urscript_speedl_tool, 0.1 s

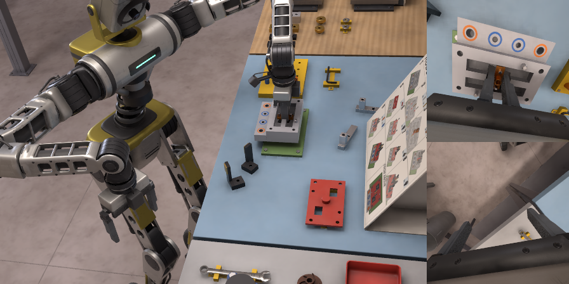R -307 988 898, 0 100 0, 68 0 73, 110. L 86 1066 1343, 0 100 1, 21 -1 98, 15. Base. Camera 2017, -8 65 76, 99 12 0

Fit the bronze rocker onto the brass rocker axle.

speedl(in_tool([0.000, 0.000, 0.000, 0.00, 0.00, 0.00]), a=5) # right
rq_move(0) # right
speedl(in_tool([0.002, 0.001, 0.036, 0.00, 0.00, 0.00]), a=5) # left
rq_move(255) # left
set_base([0.000, 0.000, 0.00])
